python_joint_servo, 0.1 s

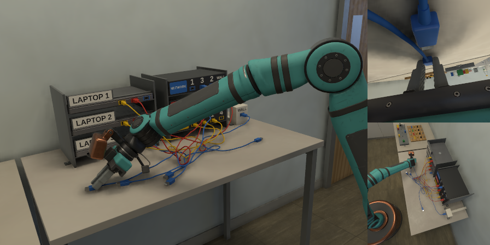R joints -46 19 98 59 38 -83, 581 714 19, 1 77 -64, -100 2 0, 16. Camera -329 789 471, 88 -37 -30, -40 -92 -5
arm.servo_j([-0.809, 0.327, 1.704, 1.025, 0.657, -1.445])
arm.gripper.move(0.016)

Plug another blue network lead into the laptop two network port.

arm.servo_j([-0.809, 0.314, 1.681, 0.987, 0.676, -1.397])
arm.gripper.move(0.000)
